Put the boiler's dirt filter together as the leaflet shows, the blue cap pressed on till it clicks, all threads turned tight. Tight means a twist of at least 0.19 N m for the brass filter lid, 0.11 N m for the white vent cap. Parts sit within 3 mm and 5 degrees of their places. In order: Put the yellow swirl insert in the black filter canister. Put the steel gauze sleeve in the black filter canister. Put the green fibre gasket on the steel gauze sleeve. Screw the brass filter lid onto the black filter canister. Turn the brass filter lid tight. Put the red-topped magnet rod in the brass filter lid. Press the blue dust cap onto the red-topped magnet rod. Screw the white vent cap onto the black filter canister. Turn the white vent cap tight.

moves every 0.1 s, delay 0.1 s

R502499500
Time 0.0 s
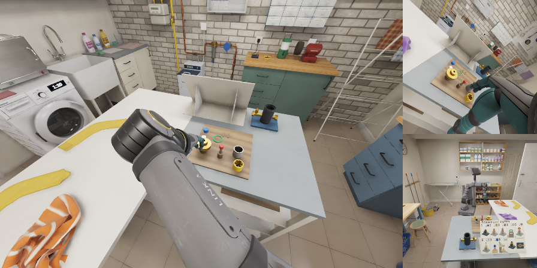C545 R486581306500600500553500585081t513490603i518589604m503590605e525550224 E532545

E491501
E468503
E434506
R501500501 E398509
E370511
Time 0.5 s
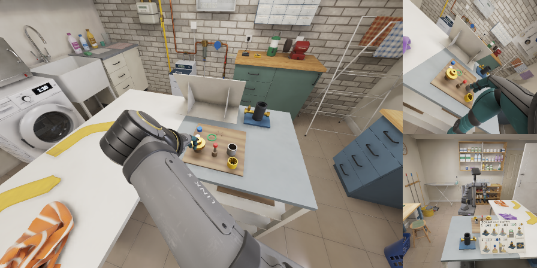C546 R475581304500600500540500591081t513490603i518589604m503590605e525550229 E524546

E354512
E354512
E368511
E396509
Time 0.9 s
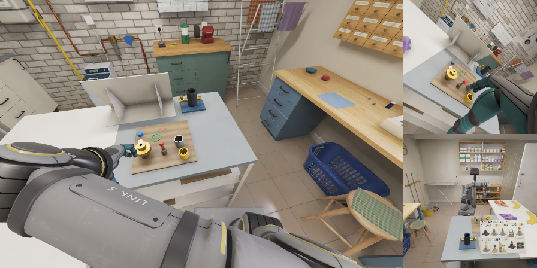C548 R437580283500600500485500599081t513490603i518589604m503590605e520549246 E491548

E433506
hold
hold
hold
